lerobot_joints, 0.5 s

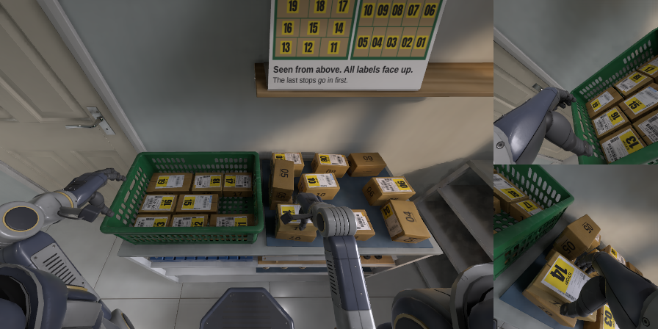R joints -1 -11 -1 122 -1 -73 1, 392 -185 138, 0 0 -100, 100 2 0, 79, tips 16 1 125, 21 95 126, 4 95 125, -13 95 121, -28 105 102. L joints 90 18 -42 124 45 -91 -24, 386 385 279, 25 0 -97, -97 -1 -25, 92, tips 15 6 124, 21 -100 125, 4 -100 125, -12 -101 121, -28 -99 105. Torso joints 652. Base. Head 0 50. Camera 109 1 749, 64 0 -77, 0 -100 0
{"right_j1.pos": -1.1, "right_j2.pos": -11.0, "right_j3.pos": -1.1, "right_j4.pos": 121.5, "right_j5.pos": -1.0, "right_j6.pos": -73.4, "right_j7.pos": 1.1, "right_grip.pos": 83, "right_thumb_x.pos": 15.7, "right_thumb_y.pos": 0.9, "right_thumb_z.pos": 124.8, "right_index_x.pos": 21.1, "right_index_y.pos": 95.1, "right_index_z.pos": 125.7, "right_middle_x.pos": 3.7, "right_middle_y.pos": 95.5, "right_middle_z.pos": 125.4, "right_ring_x.pos": -12.7, "right_ring_y.pos": 95.5, "right_ring_z.pos": 121.4, "right_little_x.pos": -27.8, "right_little_y.pos": 104.7, "right_little_z.pos": 101.5, "left_j1.pos": 90.5, "left_j2.pos": 17.7, "left_j3.pos": -42.3, "left_j4.pos": 124.4, "left_j5.pos": 44.7, "left_j6.pos": -91.1, "left_j7.pos": -24.2, "left_grip.pos": 96, "left_thumb_x.pos": 15.2, "left_thumb_y.pos": 6.5, "left_thumb_z.pos": 124.3, "left_index_x.pos": 20.8, "left_index_y.pos": -100.2, "left_index_z.pos": 125.5, "left_middle_x.pos": 3.8, "left_middle_y.pos": -100.4, "left_middle_z.pos": 125.5, "left_ring_x.pos": -12.5, "left_ring_y.pos": -100.7, "left_ring_z.pos": 121.4, "left_little_x.pos": -27.8, "left_little_y.pos": -98.5, "left_little_z.pos": 105.4, "t1.pos": 652.1, "forward.pos": 0.0, "left.pos": 0.0, "turn_left.pos": 0.0, "pan.pos": 0.0, "tilt.pos": 49.9}

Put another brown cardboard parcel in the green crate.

{"right_j1.pos": -2.2, "right_j2.pos": 7.9, "right_j3.pos": -2.2, "right_j4.pos": 131.7, "right_j5.pos": -1.9, "right_j6.pos": -102.5, "right_j7.pos": 2.3, "right_grip.pos": 67, "right_thumb_x.pos": 15.6, "right_thumb_y.pos": 28.4, "right_thumb_z.pos": 123.6, "right_index_x.pos": 21.0, "right_index_y.pos": 80.6, "right_index_z.pos": 126.6, "right_middle_x.pos": 3.7, "right_middle_y.pos": 86.8, "right_middle_z.pos": 125.3, "right_ring_x.pos": -11.9, "right_ring_y.pos": 90.6, "right_ring_z.pos": 122.3, "right_little_x.pos": -27.8, "right_little_y.pos": 105.1, "right_little_z.pos": 101.2, "left_j1.pos": 90.5, "left_j2.pos": 17.7, "left_j3.pos": -42.3, "left_j4.pos": 124.4, "left_j5.pos": 44.8, "left_j6.pos": -91.1, "left_j7.pos": -24.2, "left_grip.pos": 95, "left_thumb_x.pos": 15.1, "left_thumb_y.pos": 6.5, "left_thumb_z.pos": 124.3, "left_index_x.pos": 20.7, "left_index_y.pos": -99.6, "left_index_z.pos": 125.3, "left_middle_x.pos": 3.9, "left_middle_y.pos": -100.0, "left_middle_z.pos": 125.5, "left_ring_x.pos": -12.4, "left_ring_y.pos": -101.4, "left_ring_z.pos": 121.4, "left_little_x.pos": -28.1, "left_little_y.pos": -99.7, "left_little_z.pos": 104.9, "t1.pos": 652.2, "forward.pos": 0.0, "left.pos": 0.1, "turn_left.pos": 0.0, "pan.pos": 0.0, "tilt.pos": 49.9}
